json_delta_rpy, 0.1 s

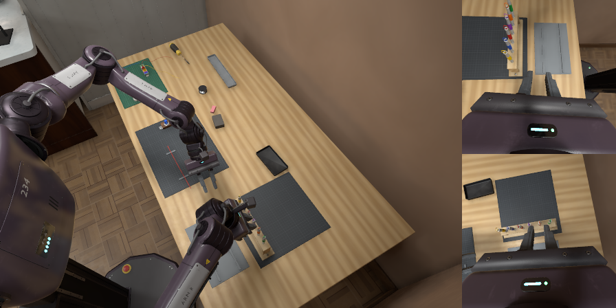R 569 64 1009, 51 14 -85, 26 -96 0, 20. L 452 238 954, 16 -61 -78, -97 -26 0, 26. Base. Camera 503 -267 1905, 4 55 -83, 99 -13 -5

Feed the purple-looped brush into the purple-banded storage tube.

{"right": {"position": {"x": -1.6, "y": -3.5, "z": -0.2}}}
